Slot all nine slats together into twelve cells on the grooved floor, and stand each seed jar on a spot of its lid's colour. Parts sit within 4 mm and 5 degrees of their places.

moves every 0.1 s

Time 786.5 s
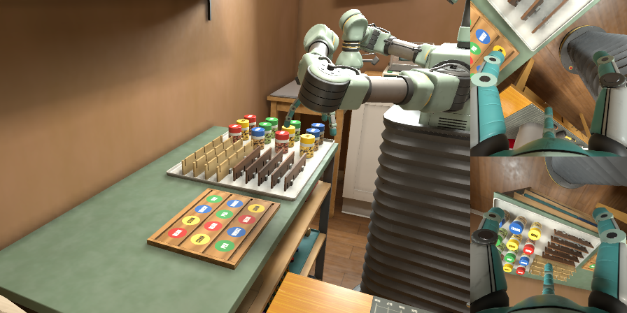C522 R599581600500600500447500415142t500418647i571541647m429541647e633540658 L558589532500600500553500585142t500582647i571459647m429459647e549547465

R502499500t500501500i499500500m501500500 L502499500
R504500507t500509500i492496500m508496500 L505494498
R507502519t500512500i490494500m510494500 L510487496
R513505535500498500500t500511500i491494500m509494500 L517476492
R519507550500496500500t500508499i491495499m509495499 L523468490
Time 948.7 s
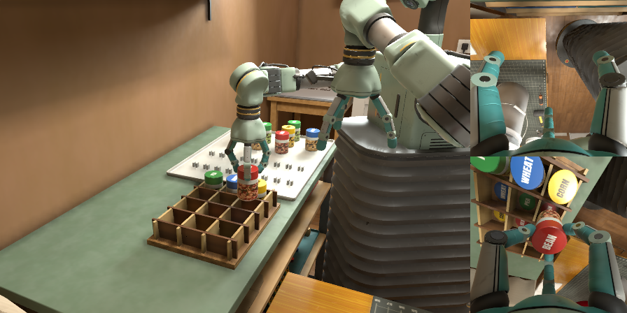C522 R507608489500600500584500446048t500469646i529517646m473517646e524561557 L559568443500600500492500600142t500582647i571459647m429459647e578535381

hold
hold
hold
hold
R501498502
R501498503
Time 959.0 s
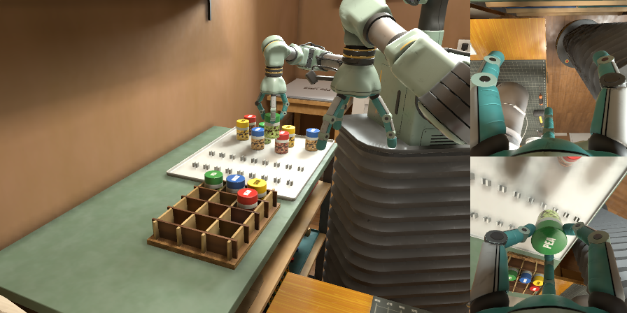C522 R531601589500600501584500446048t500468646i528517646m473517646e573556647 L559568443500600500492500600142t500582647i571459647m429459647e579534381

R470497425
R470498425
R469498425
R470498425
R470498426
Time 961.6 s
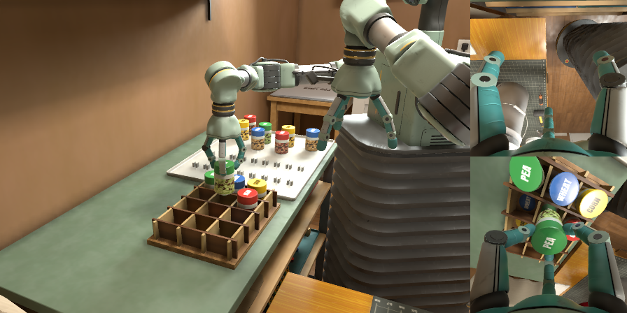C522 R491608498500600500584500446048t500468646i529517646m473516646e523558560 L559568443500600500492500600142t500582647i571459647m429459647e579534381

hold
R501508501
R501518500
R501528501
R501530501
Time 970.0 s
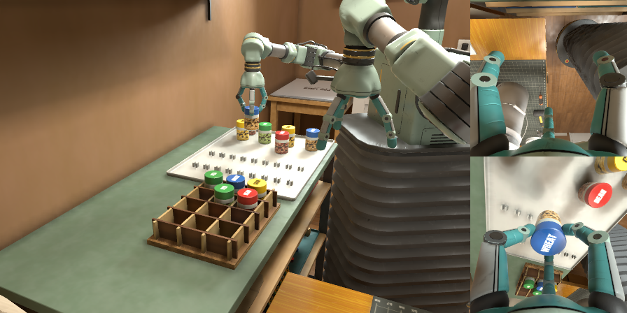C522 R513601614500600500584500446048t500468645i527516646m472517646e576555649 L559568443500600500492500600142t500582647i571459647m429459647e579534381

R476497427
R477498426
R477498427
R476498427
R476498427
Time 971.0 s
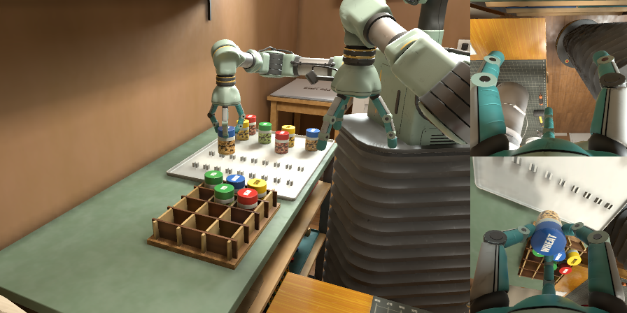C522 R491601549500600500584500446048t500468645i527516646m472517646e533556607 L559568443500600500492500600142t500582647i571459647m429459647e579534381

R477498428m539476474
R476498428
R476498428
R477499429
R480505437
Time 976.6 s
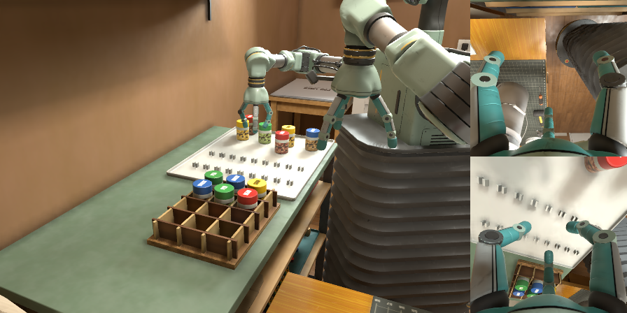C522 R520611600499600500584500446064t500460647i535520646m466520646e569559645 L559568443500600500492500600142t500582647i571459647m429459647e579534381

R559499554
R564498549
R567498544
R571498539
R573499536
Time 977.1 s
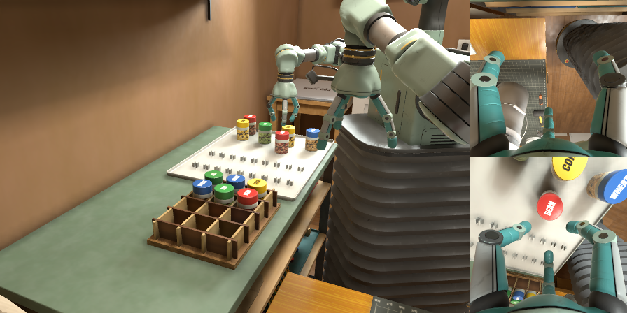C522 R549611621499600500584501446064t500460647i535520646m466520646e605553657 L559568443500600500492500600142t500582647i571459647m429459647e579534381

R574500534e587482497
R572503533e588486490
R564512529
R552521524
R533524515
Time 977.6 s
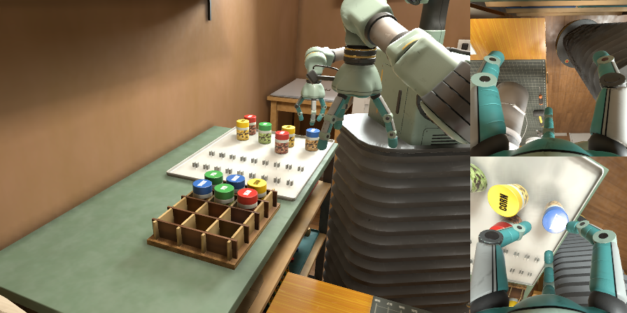C522 R577616635499600500584500446064t500460647i535520646m466520646e642547653 L559568443500600500492500600142t500582647i571459647m429459647e579534381

R516521507
R505512502
R501505500
hold
hold
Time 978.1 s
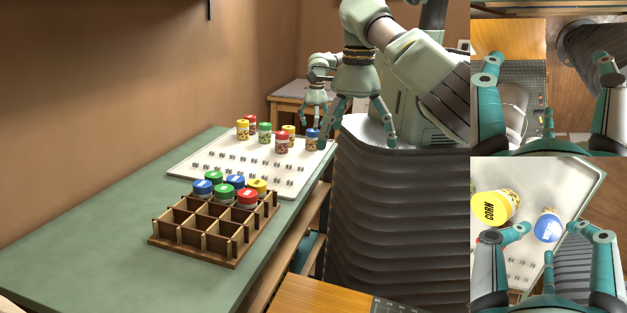C522 R579621636500600500584500446064t500460647i535520646m466520646e646547652 L559568443500600500492500600142t500582647i571459647m429459647e578534381

hold
hold
hold
R500499498
hold
hold
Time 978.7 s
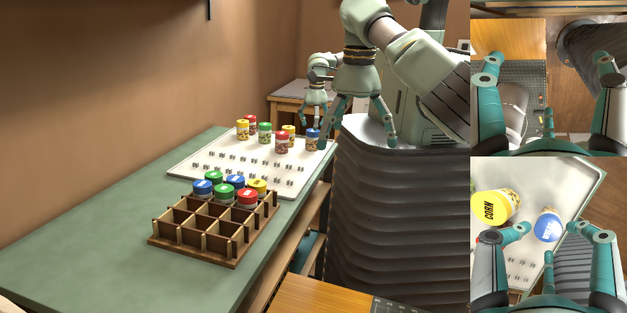C522 R579621635500600500584500446064t500460647i535520646m466520646e646547652 L559568443500600500492500600142t500582647i571459647m429459647e579534381

hold
R501507499
R501515499t500504500i497498500m503498500
R501521499t500505500i496498500
R501521499t500505500m504498500
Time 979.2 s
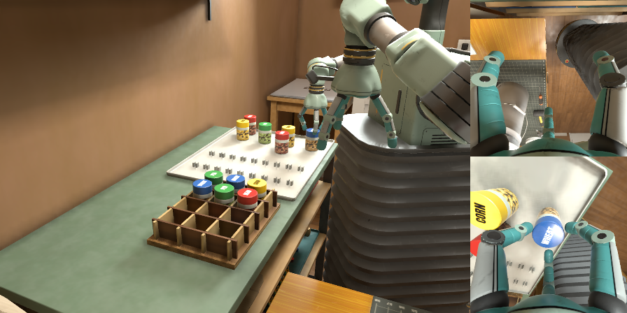C522 R579626635500600500584500446058t500464647i532519646m468519646e644548652 L559568443500600500492500600142t500582647i571459647m429459647e579534381

R501514500t500505500i496498500m504498500
Rt500499500i496498501m503498501
R501500499500500500500t500499500m503498501
Rt500506498i494496498m506496498
Rt500521493i478487490m522487490
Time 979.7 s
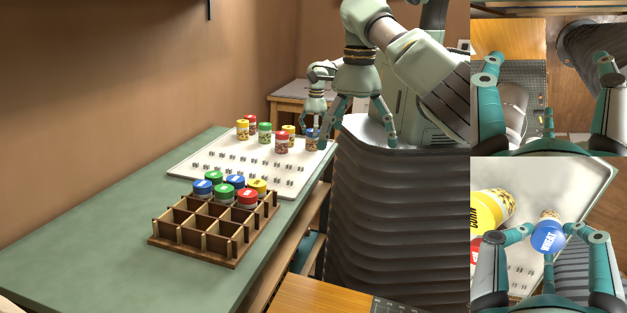C522 R579629635500600500584500446053t500465647i530517647m471517647e643548653 L559568443500600500492500600142t500582647i571459647m429459647e579534381

Rt500532486i464479478m535480478
Rt500535483i461477474m539478474
hold
Rt500533484
Rm537477475
hold
R501496500
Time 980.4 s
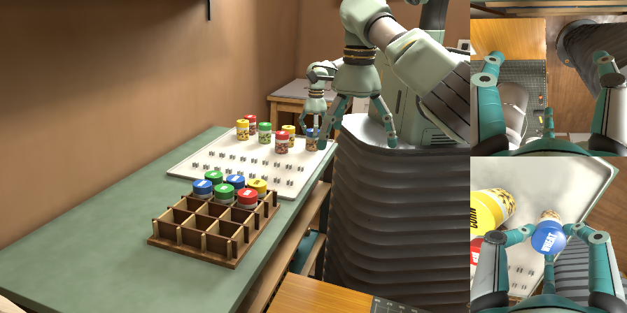C522 R579629635500600500584500446048t500468646i528517646m473517645e643548653 L559568443500600500492500600142t500582647i571459647m429459647e579534381

R501486500e504499499
R501473500e507496498
R499453498e506493497
R494439496e501489499
R480436488
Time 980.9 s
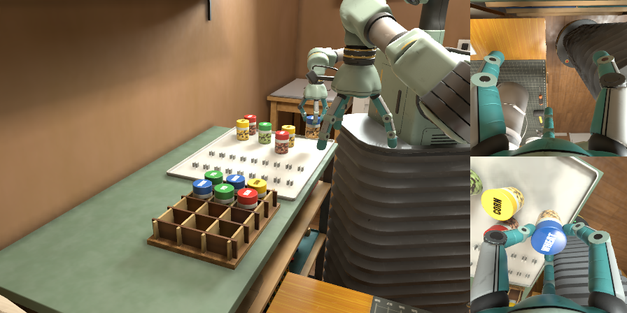C522 R578616635500600500584500446048t500468646i528517646m473517645e645546652 L559568443500600500492500600142t500582647i571459647m429459647e579534381

R464444480
R447463471
R437481467
R432493464
R431497464
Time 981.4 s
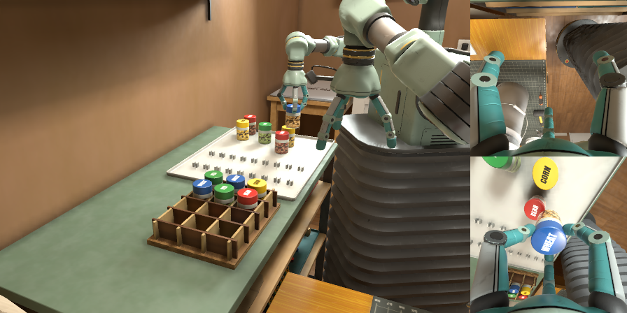C522 R552601622500600500584500446048t500468646i528517646m473517645e616548657 L558568443500600500492500600142t500582647i571459647m429459647e579534381

R432498463
R433498462e410525483
R435498459
R437498455
R442498449
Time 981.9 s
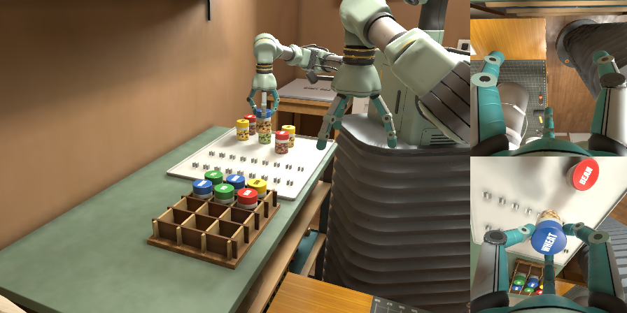C522 R522601604501600500584499446048t500468646i528517646m473517645e578559650 L559568443500600500492500600142t500582647i571459647m429459647e579534381

R446498444
R453498439
R459498435
R466498431e445496448
R472498428
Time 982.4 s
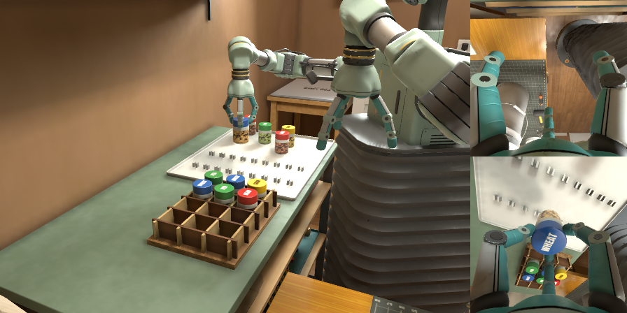C522 R502601576501600500584499446048t500468646i528517646m473517645e549560629 L559568443500600500492500600142t500582647i571459647m429459647e579534381

R479498425
R486498423e460496442
R491498422e465495441
R496497423
R500498423
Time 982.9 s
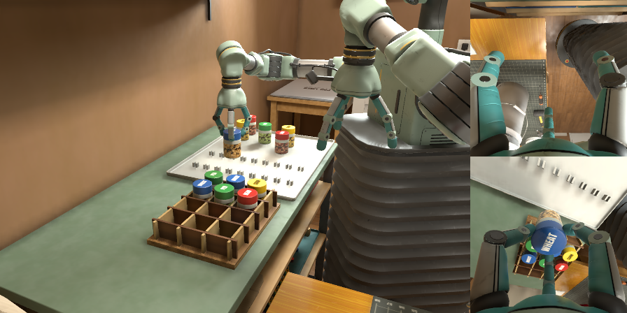C522 R496601542500600500584500446048t500468646i528517646m473517645e531558604 L559568443500600500492500600142t500582647i571459647m429459647e579534381

R503498423
R505499422e482496434
R506498422
R507498423
R507498423
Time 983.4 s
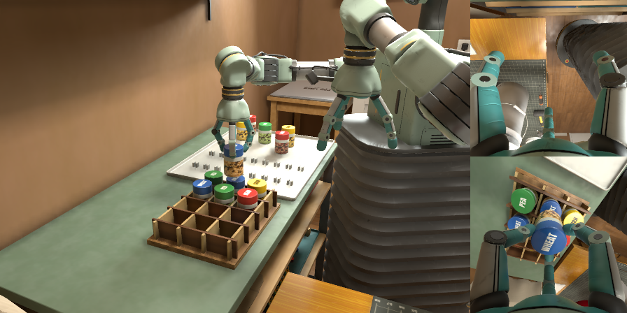C522 R498601507501600501584500446048t500468646i528517646m473517645e524556574 L559568443500600500492500600142t500582647i571459647m429459647e579534381

R506498423
R506500425
R506507433
R505514446
R503518466
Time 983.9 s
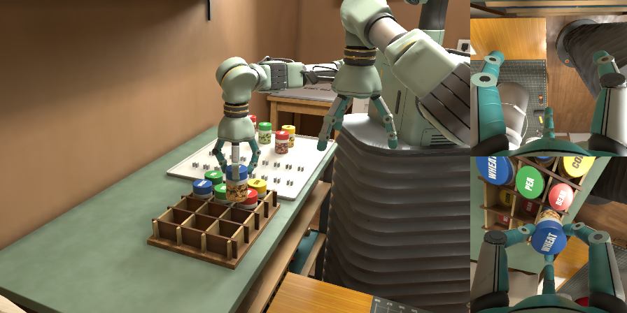C522 R500604476501600501584500446048t500468646i528517646m473517645e526555543 L559568442500600500492500600142t500582647i571459647m429459647e579534381

R502516485
R502510497
Ri461478475m537477476
hold
R501498501
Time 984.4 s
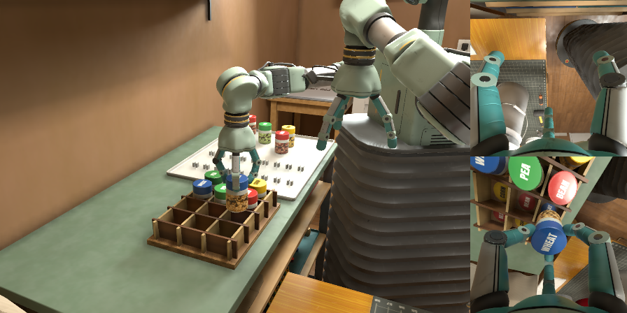C522 R500608474500600500584500446048t500468646i528518646m473517646e528558538 L559568443500600500492500600142t500582647i571459647m429459647e578534381

hold
R501500501
R501508502
R501518502
R501526502
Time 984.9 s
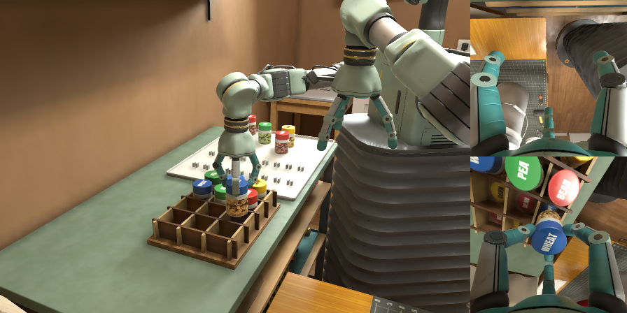C522 R500613474500600500584500446048t500468646i527518646m473517646e528560538 L559568443500600500492500600142t500582647i571459647m429459647e578534381

R501530502
R502531502
R502531501
R502524501
R501517501t500526489i470482484m530483484
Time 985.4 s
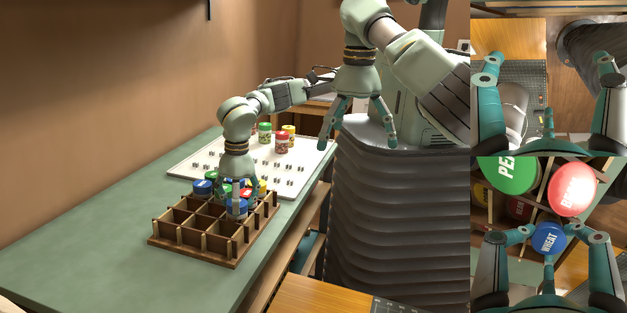C522 R500626474500600500584500446048t500468646i527518646m473517646e529569538 L559568443500600500492500600142t500582647i571459647m429459647e578534381

Rt500509497i489493496m511494496
Rt500499500i501500500m499500500
Rt500498500i501501500m498501500
Rt500497500i502501500m498501500
Rt500496500i503502500m497501500
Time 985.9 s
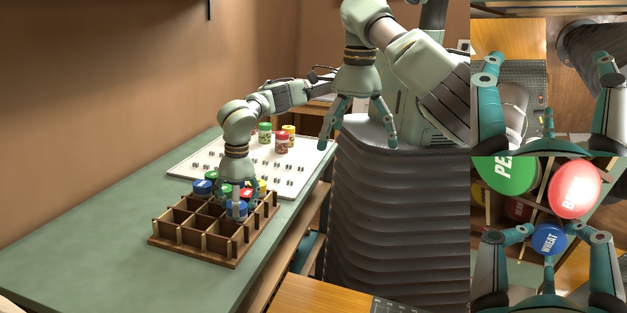C522 R500627474500600500584500446055t500465646i530519646m470518646e529570538 L559568443500600500492500600142t500582647i571459647m429459647e578534381

Rt500495500i504502500m496502500
Ri504501500
Rt500498501m497501501
hold
R502497502
R502497503
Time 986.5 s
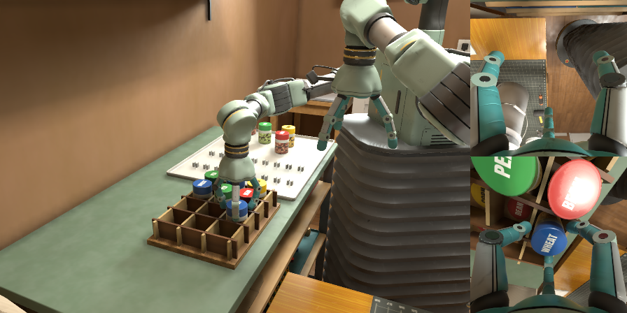C522 R500627474500600500584500446064t500460647i534521646m465520647e529571538 L559568443500600500492500600142t500582647i571459647m429459647e578534381

hold
hold
hold
R501487501
R502473503
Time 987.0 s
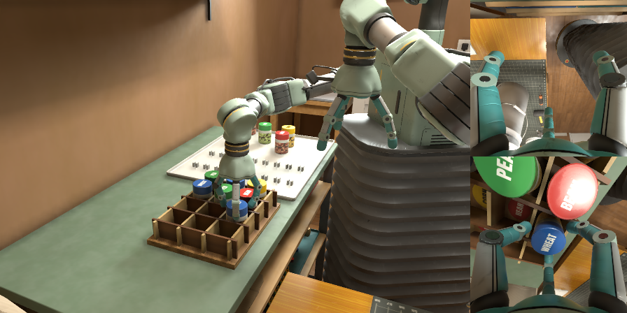C522 R500626474500600500584500446064t500461647i534521646m465520647e529570539 L559568443500600500492500600142t500582647i571459647m429459647e578534381

R505459514
R510455530
R516465551
R520480567
R523493577
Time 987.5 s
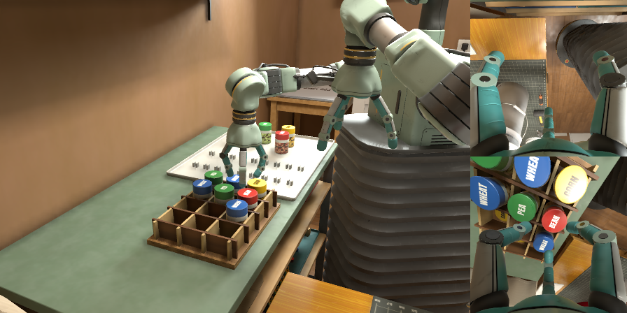C522 R505611492499600500584501446064t500461647i534521646m465520647e524562556 L559568443500600500492500600142t500582647i571459647m429459647e578534381

R524498579
R525499579
R525499578
R525500578
R525500579e525506575
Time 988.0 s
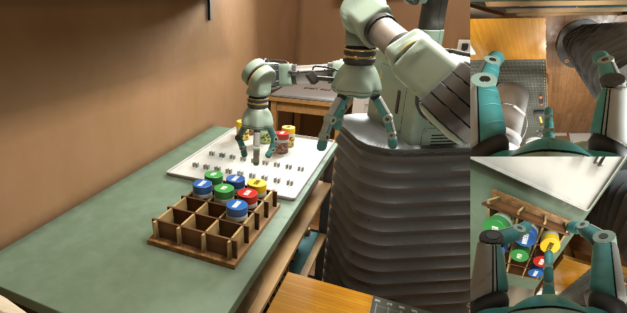C522 R516611526499600500584500446064t500461647i534521646m465520647e527563592 L559568443500600500492500600142t500582647i571459647m429459647e579534381

R525500579
R525500579
R524499578
R524499578
R524499578
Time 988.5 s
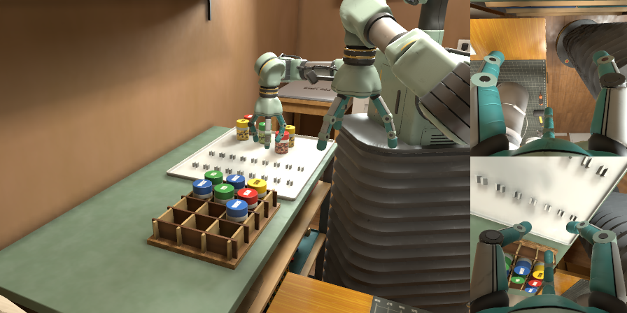C522 R526611561500600500584500446064t500461647i534521646m465520647e545564624 L559568443500600500492500600142t500582647i571459647m429459647e579534381

R524499578
R525499578
R524499577
R524499577
R524499577
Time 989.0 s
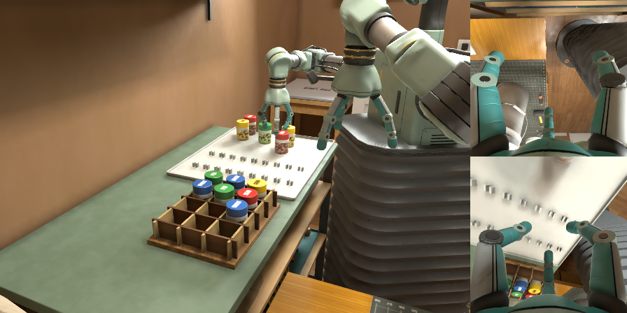C522 R536611593500600499584500446064t500461647i534521646m465520647e577559649 L559568443500600500492500600142t500582647i571459647m429459647e579534381

R524500577
R524503575
R521512566
R518522553
R511524533
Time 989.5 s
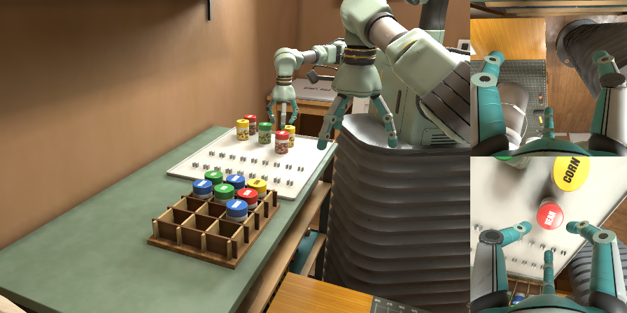C522 R546616626500600499584500446064t500461647i534521646m465520647e607553657 L559568443500600500492500600142t500582647i571459647m429459647e579534381

R506520517
R502511504
R501504500
R501500499
hold
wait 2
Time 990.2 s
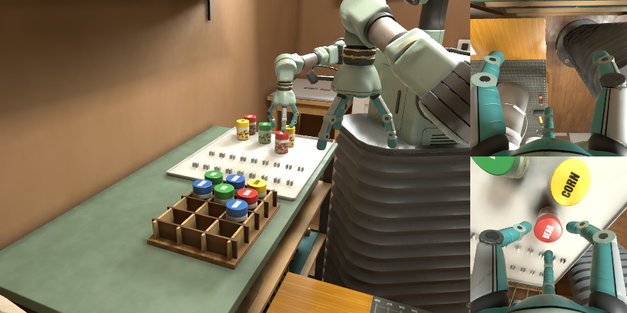C522 R546621628500600500584500446064t500461647i534521646m465520647e610552657 L559568443500600500492500600142t500582647i571459647m429459647e579534381

hold
R500499497
hold
hold
hold
R501507499
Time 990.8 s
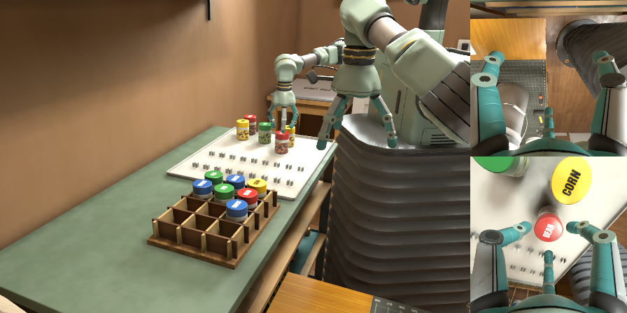C522 R546621628500600500584500446064t500461647i534521646m465520647e609552657 L559568443500600500492500600142t500582647i571459647m429459647e579534381

R501516499t500504500i497498501m504498500
R501522499t500505500m505497500
R501520500t500505500i496497500
R501513500t500505500i495497500m505497500
Rt500501500i495497500m505497500
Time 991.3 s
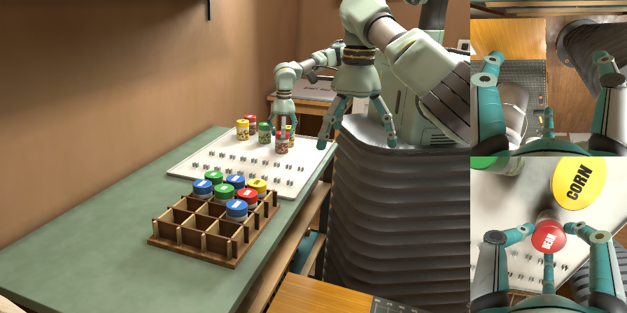C522 R546629628500600500584500446053t500466647i531518647m470517647e608553657 L559568443500600500492500600142t500582647i571459647m429459647e579534381

Rt500501500i499499500m501499500
Rt500513496i484490494m516491494
Rt500527489i469482483m531482483
Rt500535482i459476472m540477472
R501499499t500534483i460477474m539477473
Rm539477474
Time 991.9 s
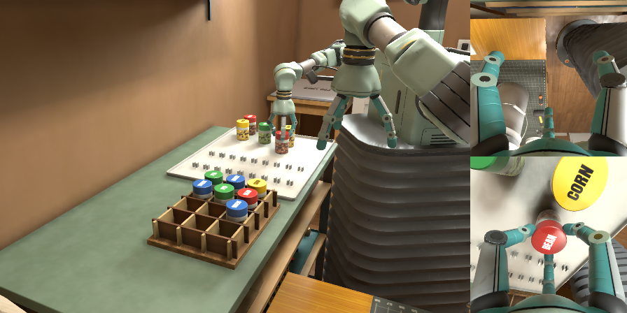C522 R546629628500600500584500446048t500468646i528517646m473516646e608553657 L559568443500600500492500600142t500582647i571459647m429459647e579534381

hold
hold
R501487500
R501473499
R500452498
R498438492
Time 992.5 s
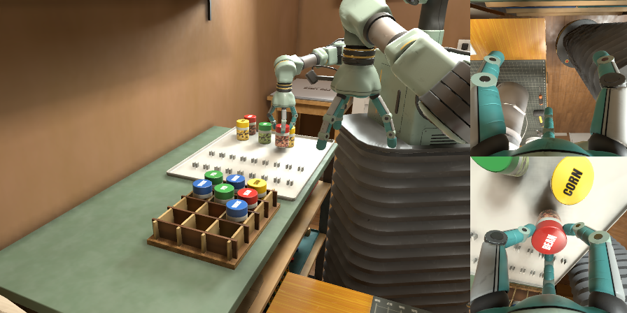C522 R546619627500600500584500446048t500468646i528517646m473516646e609552657 L559568443500600500492500600142t500582647i571459647m429459647e579534381

R492436478500501500500
R485444461
R477463444
R473479434e427513484 Le500500500
R471492429e422512477
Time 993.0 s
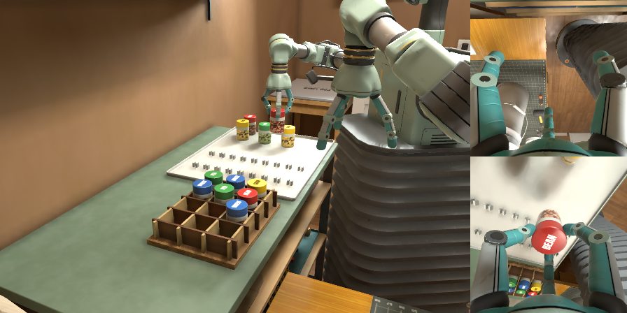C522 R537601607500600500584500445048t500469646i528517646m473516646e592555655 L559568443500600500492500600142t500582647i571459647m429459647e579534381

R471496428
R472498427
R472498427
R472498427
R471498428
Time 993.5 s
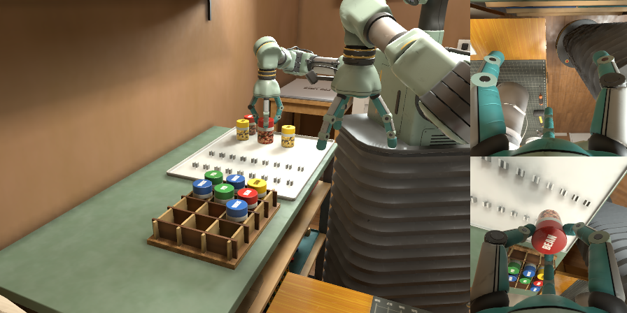C522 R525601578500600500584500445048t500469646i528517646m473516646e558559638 L559568443500600500492500600142t500582647i571459647m429459647e579534381

R471498428i461476474
R471499428
R472498428
R472498429
R472498429
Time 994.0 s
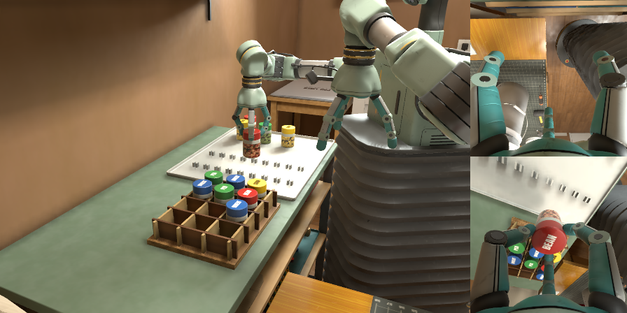C522 R510601543501600500584500445048t500468646i528517646m473516646e535559610 L559568443500600500492500600142t500582647i571459647m429459647e579534381

R471498429
R471498429
R471498429
R471499429
R471498430
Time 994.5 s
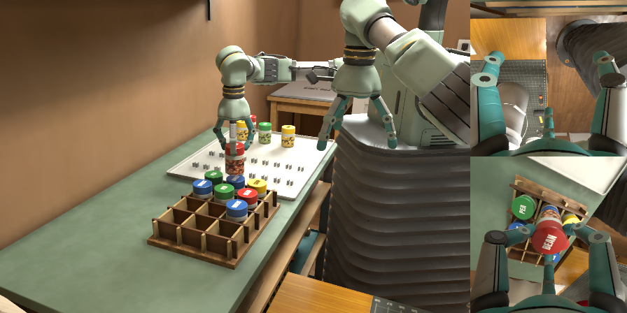C522 R497601511501600501584499445048t500468646i528517646m473516646e524556577 L559568443500600500492500600142t500582647i571459647m429459647e579534381

R471498431e498494419
R473499433
R476507441
R480515451
R487519470
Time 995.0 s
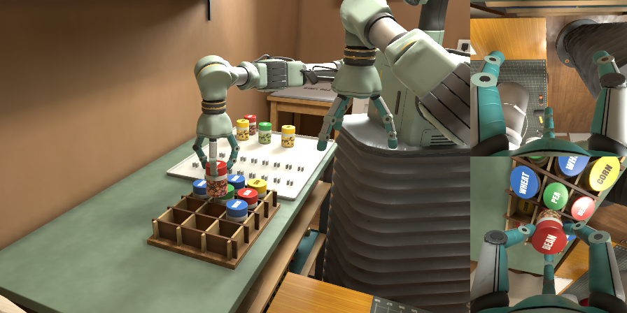C522 R486604483501600501584499445048t500468646i528517646m473516646e526554542 L559568442500600500492500600142t500582647i571459647m429459647e579534381

R493517486
R497510498
hold
R501500502
hold
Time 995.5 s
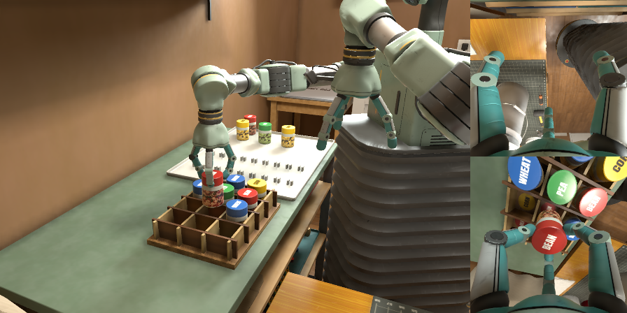C522 R484609481500600500584500445048t500468646i528517646m473516646e528556536 L559568443500600500492500600142t500582647i571459647m429459647e578534381

hold
hold
hold
R502498504i462475474m538476474
hold
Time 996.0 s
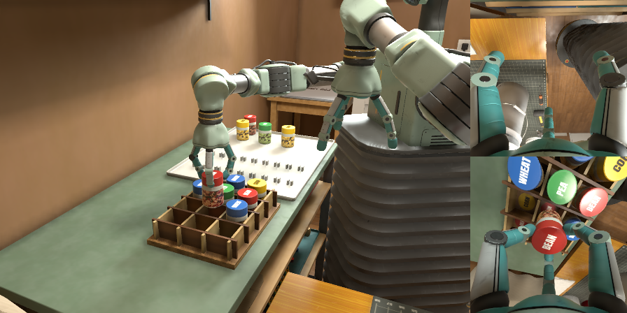C522 R484609481500600500584500445048t500468646i529517646m473516646e528556536 L559568443500600500492500600142t500582647i571459647m429459647e579534381

R503498504
hold
hold
hold
R501507502
R500516502
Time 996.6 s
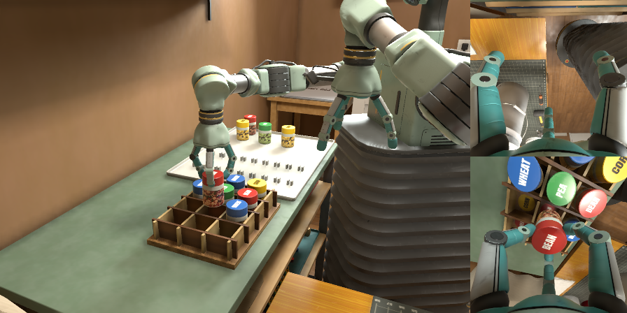C522 R484609482500600500584500445048t500468646i529517646m473516646e528557537 L559568443500600500492500600142t500582647i571459647m429459647e579534381

R500526502
R501529502
R502531502
R502529502
R502522501
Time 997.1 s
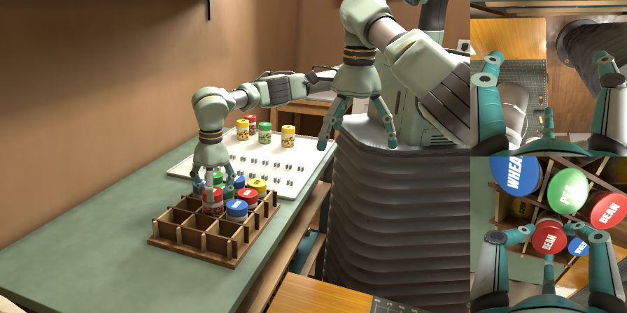C522 R484621482500600500584500445048t500468646i529517646m473516646e528565537 L559568443500600500492500600142t500582647i571459647m429459647e579534381

R502515501t500525489i469480483m530480483
Rt500509497i489493496m511493496
Rt500499500i501500500m499500500
R502498502t500498500i502501500m499501500
Rt500497500i502501500m498502500
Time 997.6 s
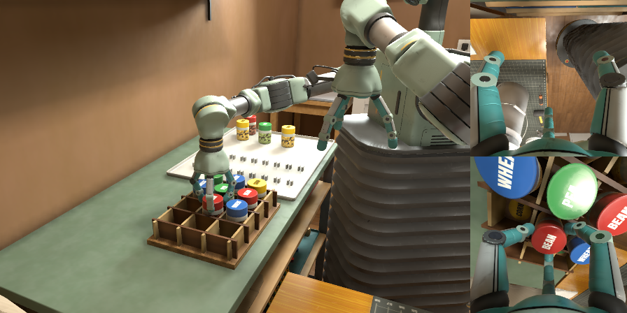C522 R484627482500600500584500445054t500465646i531518646m470517646e529568537 L559568443500600500492500600142t500582647i571459647m429459647e579534381

Rt500497500i503502500m497502500
Rt500495500i504502500m495503500
Rm496502500
R502496501i502501500
R502487501
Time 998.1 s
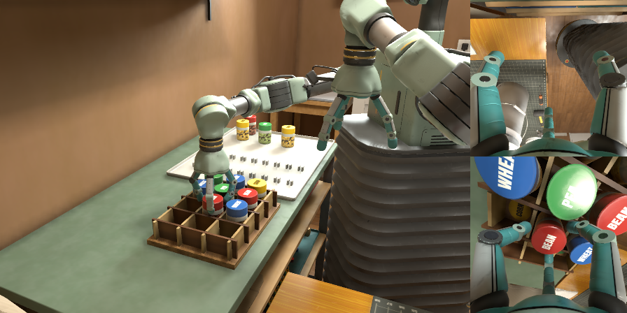C522 R484626482500600500584500445063t500460646i534520646m466520646e529568537 L559568443500600500492500600142t500582647i571459647m429459647e579534381

R502475503
R506462513
R512457525
R519466543
R525480556500499500500
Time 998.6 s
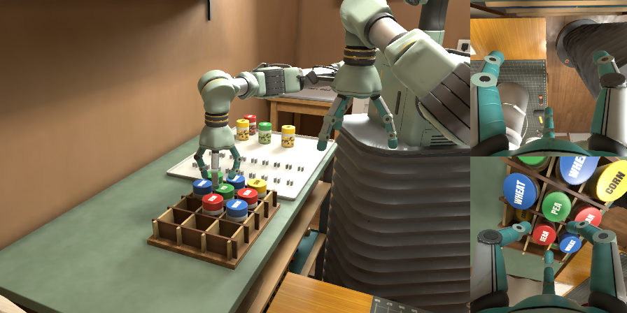C522 R488612491499600500584500445064t500460646i535520646m466520646e525560549 L559568443500600500492500600142t500582647i571459647m429459647e579534381

R528493567
R531497570
R532499572
R533499572
R532500572
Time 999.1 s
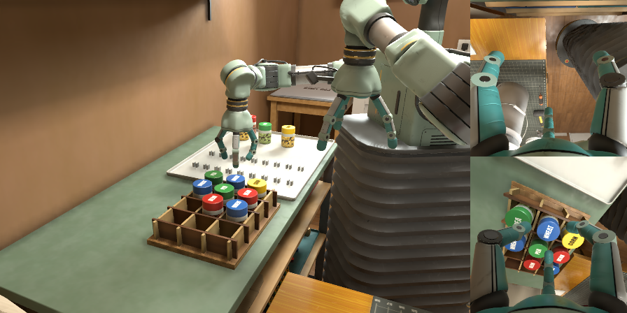C522 R501611522499600500584501446064t500460646i535520646m466520646e525563584 L559568443500600500492500600142t500582647i571459647m429459647e579534381

R532500572
R531500572
R531500573
R531499572
R532499572
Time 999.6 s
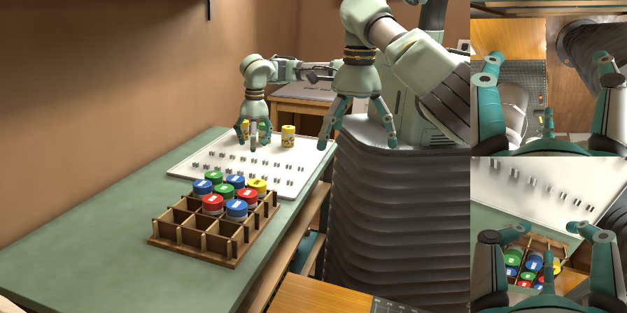C522 R513611550499600500584501446064t500460646i535520646m466520646e538563616 L559568443500600500492500600142t500582647i571459647m429459647e579534381

R532499571
R532499571
R531499571
R531499571
R531499571
